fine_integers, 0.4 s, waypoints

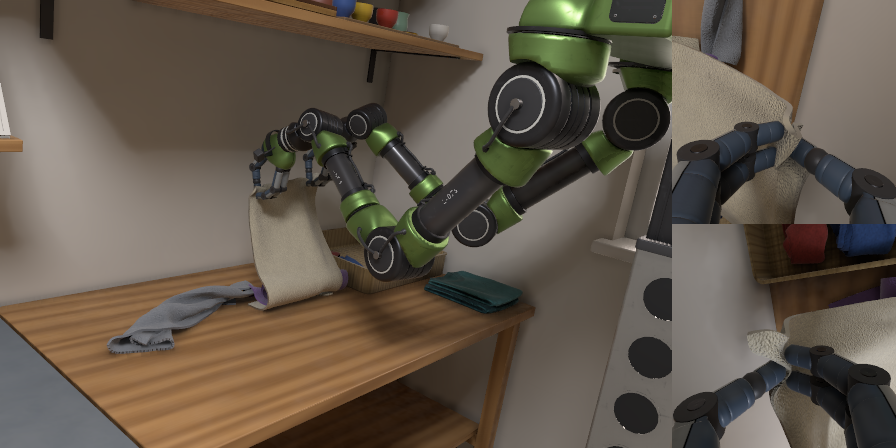R 769 -43 270, 42 0 -91, -91 5 -42, 0, tips 0 -7 142, 12 9 145, -12 8 144. L 757 137 250, 42 0 -91, 90 10 42, 1, tips 0 9 143, 12 -8 144, -12 -10 144. Base. Camera -286 1083 533, 63 -74 -23, -74 -66 13
76918,-4289,26957,-19238,20312,-4186,0,0,-729,14187,1151,907,14458,-1151,815,14430,75738,13669,25032,18712,20716,4067,117,0,936,14265,1151,-820,14358,-1152,-961,14409,0,0,0

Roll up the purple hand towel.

79044,-4257,26957,-18994,20063,-4493,0,0,926,13268,1151,-492,13783,-1152,-617,13813,78563,13523,25532,18826,20812,3951,0,0,-930,13313,1152,374,13871,-1151,562,13739,-1,39,2
